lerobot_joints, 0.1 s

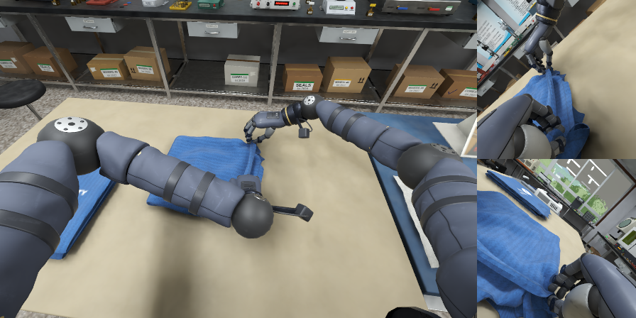R joints 68 35 -76 60 129 -52 -74, 649 -126 39, 9 33 -94, 25 91 35, 3, tips 15 42 122, 22 60 125, 4 58 124, -13 61 121, -28 62 110. L joints 85 3 -110 116 35 -94 111, 415 -73 39, 15 5 -99, -98 15 -14, 3, tips 16 -42 122, 22 -60 125, 4 -60 125, -13 -59 122, -27 -60 109. Torso joints 639. Base. Head -7 49. Camera 128 -10 548, 66 -8 -75, -12 -99 0
{"right_j1.pos": 67.7, "right_j2.pos": 34.8, "right_j3.pos": -76.3, "right_j4.pos": 60.1, "right_j5.pos": 128.7, "right_j6.pos": -52.5, "right_j7.pos": -74.1, "right_grip.pos": 3, "right_thumb_x.pos": 14.5, "right_thumb_y.pos": 41.8, "right_thumb_z.pos": 122.1, "right_index_x.pos": 21.7, "right_index_y.pos": 60.2, "right_index_z.pos": 125.4, "right_middle_x.pos": 3.9, "right_middle_y.pos": 58.5, "right_middle_z.pos": 124.3, "right_ring_x.pos": -12.7, "right_ring_y.pos": 60.7, "right_ring_z.pos": 121.5, "right_little_x.pos": -28.2, "right_little_y.pos": 61.7, "right_little_z.pos": 109.6, "left_j1.pos": 85.2, "left_j2.pos": 3.2, "left_j3.pos": -109.6, "left_j4.pos": 116.4, "left_j5.pos": 35.3, "left_j6.pos": -93.7, "left_j7.pos": 110.9, "left_grip.pos": 4, "left_thumb_x.pos": 15.9, "left_thumb_y.pos": -41.6, "left_thumb_z.pos": 121.5, "left_index_x.pos": 21.5, "left_index_y.pos": -59.6, "left_index_z.pos": 125.0, "left_middle_x.pos": 4.0, "left_middle_y.pos": -60.5, "left_middle_z.pos": 124.7, "left_ring_x.pos": -12.6, "left_ring_y.pos": -59.4, "left_ring_z.pos": 121.9, "left_little_x.pos": -27.1, "left_little_y.pos": -60.3, "left_little_z.pos": 109.2, "t1.pos": 639.0, "forward.pos": 0.0, "left.pos": 0.0, "turn_left.pos": 0.0, "pan.pos": -6.9, "tilt.pos": 48.7}

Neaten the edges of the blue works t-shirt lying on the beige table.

{"right_j1.pos": 67.7, "right_j2.pos": 35.0, "right_j3.pos": -76.2, "right_j4.pos": 60.2, "right_j5.pos": 128.7, "right_j6.pos": -52.5, "right_j7.pos": -74.1, "right_grip.pos": 29, "right_thumb_x.pos": 15.4, "right_thumb_y.pos": 24.0, "right_thumb_z.pos": 124.9, "right_index_x.pos": 20.9, "right_index_y.pos": 66.7, "right_index_z.pos": 125.7, "right_middle_x.pos": 3.8, "right_middle_y.pos": 64.7, "right_middle_z.pos": 125.4, "right_ring_x.pos": -12.7, "right_ring_y.pos": 66.2, "right_ring_z.pos": 121.5, "right_little_x.pos": -27.7, "right_little_y.pos": 67.5, "right_little_z.pos": 109.0, "left_j1.pos": 85.3, "left_j2.pos": 3.2, "left_j3.pos": -109.5, "left_j4.pos": 116.6, "left_j5.pos": 35.5, "left_j6.pos": -93.9, "left_j7.pos": 110.9, "left_grip.pos": 32, "left_thumb_x.pos": 15.0, "left_thumb_y.pos": -23.4, "left_thumb_z.pos": 125.2, "left_index_x.pos": 20.5, "left_index_y.pos": -66.9, "left_index_z.pos": 125.3, "left_middle_x.pos": 4.2, "left_middle_y.pos": -67.0, "left_middle_z.pos": 125.7, "left_ring_x.pos": -12.6, "left_ring_y.pos": -65.9, "left_ring_z.pos": 121.9, "left_little_x.pos": -27.2, "left_little_y.pos": -67.3, "left_little_z.pos": 109.2, "t1.pos": 639.0, "forward.pos": 0.0, "left.pos": 0.0, "turn_left.pos": 0.0, "pan.pos": -6.8, "tilt.pos": 48.7}
